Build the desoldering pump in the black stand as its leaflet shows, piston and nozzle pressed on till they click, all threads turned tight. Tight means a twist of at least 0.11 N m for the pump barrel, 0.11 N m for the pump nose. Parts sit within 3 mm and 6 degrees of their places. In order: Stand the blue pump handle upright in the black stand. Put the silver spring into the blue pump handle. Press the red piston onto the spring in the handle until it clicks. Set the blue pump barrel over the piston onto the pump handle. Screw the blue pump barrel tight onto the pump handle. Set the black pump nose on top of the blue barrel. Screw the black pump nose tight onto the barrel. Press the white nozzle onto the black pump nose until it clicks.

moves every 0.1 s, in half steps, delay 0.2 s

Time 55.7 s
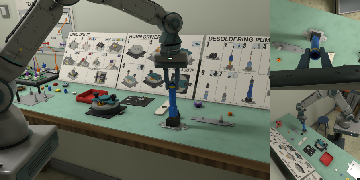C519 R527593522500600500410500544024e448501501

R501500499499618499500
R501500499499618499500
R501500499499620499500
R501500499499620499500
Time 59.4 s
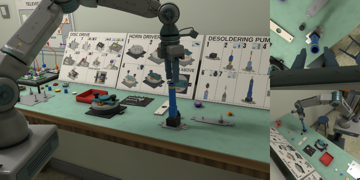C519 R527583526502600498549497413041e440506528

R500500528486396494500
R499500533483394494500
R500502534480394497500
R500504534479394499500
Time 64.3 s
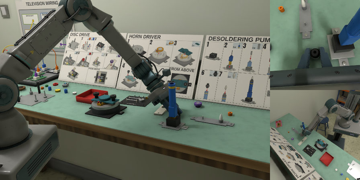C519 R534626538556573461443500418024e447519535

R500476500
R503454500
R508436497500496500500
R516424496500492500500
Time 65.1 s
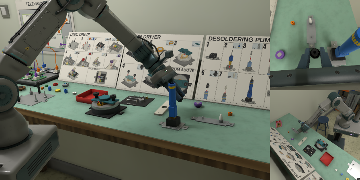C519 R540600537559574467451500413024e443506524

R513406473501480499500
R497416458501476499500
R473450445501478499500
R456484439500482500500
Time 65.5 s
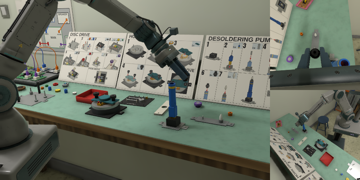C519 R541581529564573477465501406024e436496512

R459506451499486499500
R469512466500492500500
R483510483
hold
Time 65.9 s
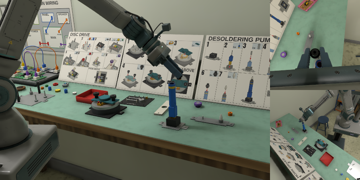C519 R533582520566573482473501404024e428489505

hold
hold
R492502503
R484504504
R482504507
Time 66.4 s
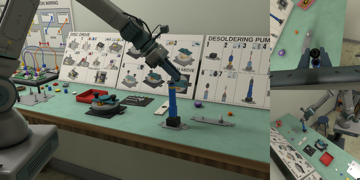C519 R533582520566573482473501404024e427488505

R484506504
R489508503
R493508501
R496508501
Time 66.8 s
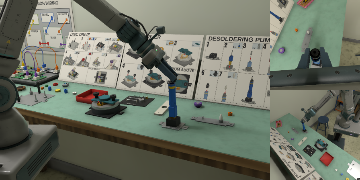C519 R530583521566573482473501404024e425488505

R500510500
R500510500
R500510500
hold
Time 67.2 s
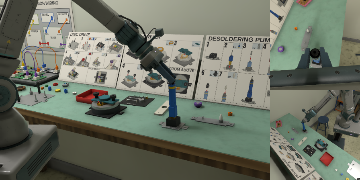C519 R529585521566573482473501404024e426488506

hold
hold
R501500501500500500500
hold
hold
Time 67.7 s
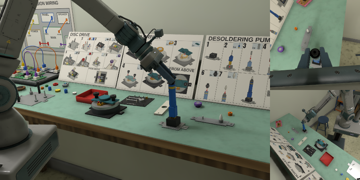C519 R529585521566573482473501404024e425488506

hold
R501502499500500500514
hold
hold
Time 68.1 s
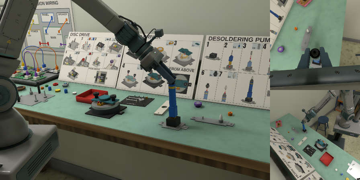C519 R529585521566573482473501404028e426488506

hold
hold
R500502500499496510500
R500506500496490521500
R501506499496482533500
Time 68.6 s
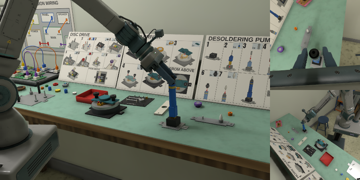C519 R529585521564575482474499403038e426488506

R500504500497478542500
R497500500499472549500
R497500503502466555500
R497498503506466557500
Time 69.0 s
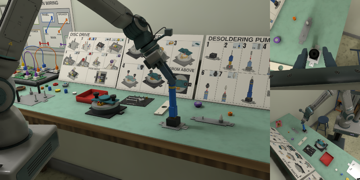C519 R528586521542590488491491401038e435491496

R496498501509468551500
R496498501509472540500
R496498501506480528500
R497498500504488518500
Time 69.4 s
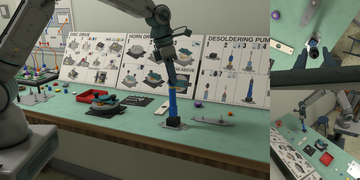C519 R528586521511599497515496401038e447499488

hold
hold
hold
hold
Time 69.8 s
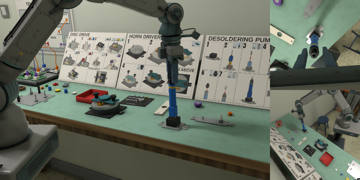C519 R527585521500600500522500403038e450501487

R499500501500500500478
R497500503500508500500
R497500503500548500500
R499500501500592500500
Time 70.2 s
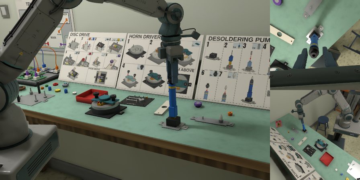C519 R527585522500600500520500402024e450501487

R499500501500614500500
R500500500500618500500
R501500501500618500490
R501500501500616500500
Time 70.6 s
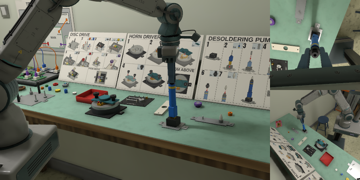C519 R526585522500600500456500410024e448500492

R500502500500616500500
R501502499500616500500
R501500499500618500500
R501500499500618500500
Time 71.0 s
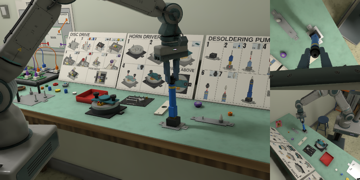C519 R526586522500600500401500486024e447500498

R500500500499616499500
R500502500499616499500
R501502499499618499500
R501500499499618499500
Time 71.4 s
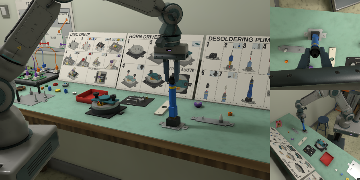C519 R526586522499600500425499567024e445500504

R501500499499616499500
R501500499499616499500
R501500499499616499500
R501500499499618499500
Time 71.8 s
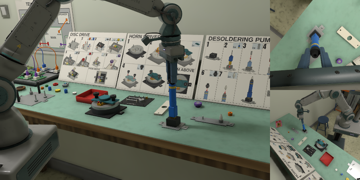C519 R526586522500600500492500600024e444500510

R501500499500618500500
R501500499500616500500
R500500500500616500500
R500500500499616499500
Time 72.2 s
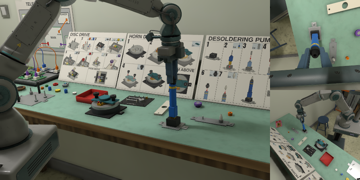C519 R527586522499600500571500570024e443502516

R500500500500618497500e494506523
R501500499500618497500
R501500499500616497500
R503500500500616497500
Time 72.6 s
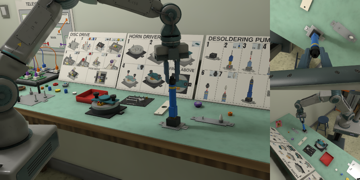C519 R526586522499600500600501491024e442504521

R501500499499618499500
R501500499499618499500
R501500499499616499500
R501500499499608499500
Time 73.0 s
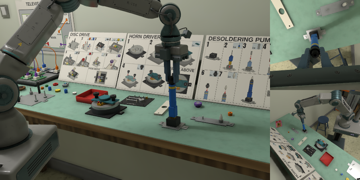C519 R526586522499600501557501418024e442508528

R501500499499568499500
R501500499499526499500
hold
hold
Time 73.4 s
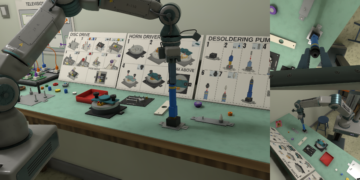C519 R527586522499600501498501400024e442511532

R499500499499500499511
hold
R500500500
hold
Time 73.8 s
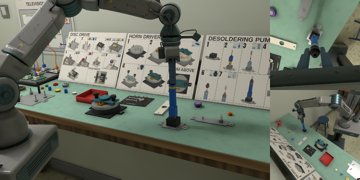C519 R527586522500600500497500400035e441510532

R500500500500490500500
R500500500500450500500
R500500500500408500500
R500500500500386500500
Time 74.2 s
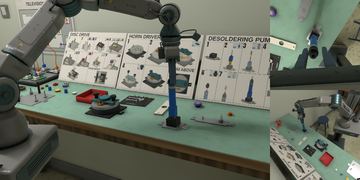C519 R527586522500600500505500400035e441510531

R499500501500382500500
R499500501500382500500
R500500500499382501500
R500500500499382501500
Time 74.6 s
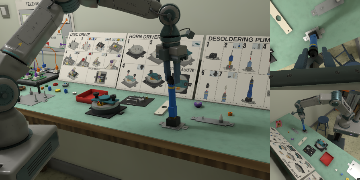C519 R527586522500600500577500436035e442505524

R499500501500382500500
R499498501500382500500
R500498500500382500500
R501500501500382500500
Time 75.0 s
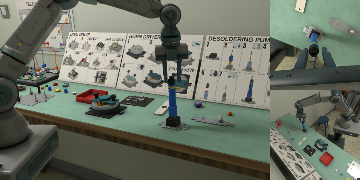C519 R527586522500600500598500518035e443503518

R500500500500382500500
R497500500500382500500
R499500501500382500500
R500500500499382501500
